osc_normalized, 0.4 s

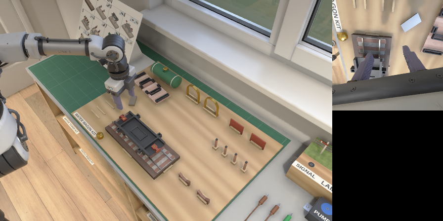R 653 88 109, 0 0 -100, 99 16 0, 63. Base. Camera 236 -476 817, 49 44 -75, 62 -78 -5

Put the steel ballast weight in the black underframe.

[0.313, 0.214, -0.153, -0.007, 0.009, 0.384, -0.15, 0.000, 0.000, 0.000]
